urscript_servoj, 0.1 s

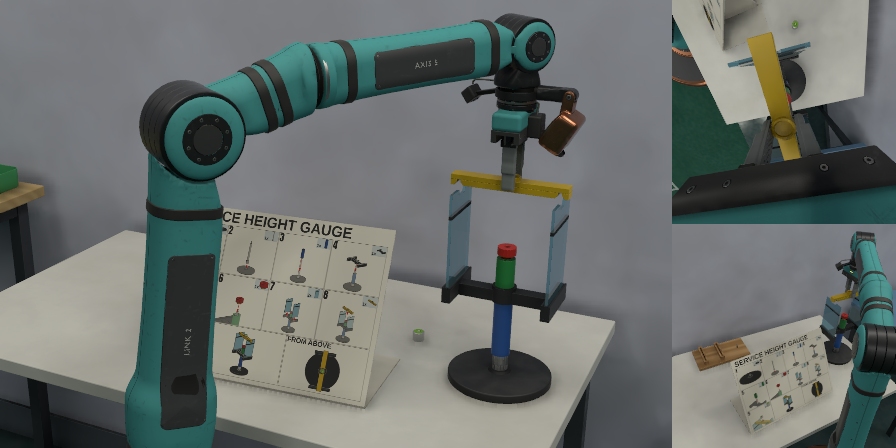R joints 39 1 86 0 93 54, 526 -379 365, 0 0 -100, 100 -5 0, 30. Camera -1015 -723 840, 87 37 -34, 39 -92 0
servoj([0.6836, 0.0132, 1.4991, -0.0005, 1.6302, 0.9353])
rq_move(186)

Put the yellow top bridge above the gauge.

servoj([0.6835, 0.0127, 1.5063, -0.0004, 1.6237, 0.9355])
rq_move(255)
